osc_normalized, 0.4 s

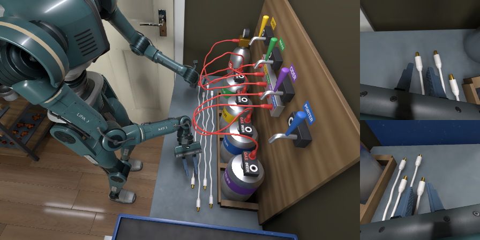R 479 -217 47, 27 -75 -60, -94 -34 0, 28. L 485 357 48, 23 64 -73, 94 -34 0, 28. Base. Camera 454 -582 839, -5 63 -78, 99 10 2

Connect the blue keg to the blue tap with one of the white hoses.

[0.033, -0.114, -0.155, 0.000, 0.000, 0.000, 0.48, 0.042, 0.102, -0.160, -0.006, 0.002, 0.000, 0.48, 0.000, 0.000, 0.000]
